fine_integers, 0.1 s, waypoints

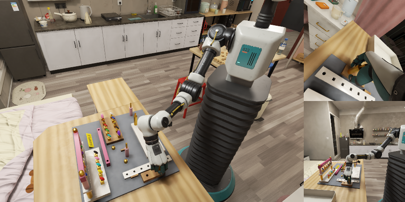R 601 -145 57, 0 0 -100, 48 88 0, 26, tips 15 26 124, 24 66 126, 6 67 125, -10 40 66, -21 39 59. Base. Camera 1011 55 801, -66 -42 -62, -56 82 5
60053,-14502,5671,7787,30425,66,2586,1495,2590,12438,2373,6635,12578,588,6718,12540,-975,4016,6580,-2148,3902,5948,0,0,0

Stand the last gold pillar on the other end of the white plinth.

60111,-14503,5640,7792,30469,32,1482,1508,3112,12437,2371,5893,12576,587,6099,12537,-984,4044,6521,-2087,3873,5960,-47,-25,9
